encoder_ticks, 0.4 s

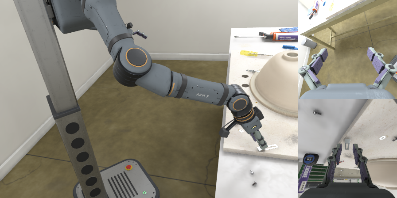R joints -9 50 66 59 -39 -5, 436 -595 68, 45 -13 -89, 29 96 1, 32. L joints -34 47 114 67 -21 119, 441 268 181, 72 -40 -57, -67 -63 -40, 106. Torso joints 887. Camera -148 -1025 694, 34 77 -53, 88 -47 -11
1946,2616,2799,2715,1606,1991,32,1664,2584,3340,2809,1809,3398,106,887

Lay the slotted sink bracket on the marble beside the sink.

1952,2607,2786,2704,1626,1991,32,1663,2583,3340,2809,1810,3398,106,887
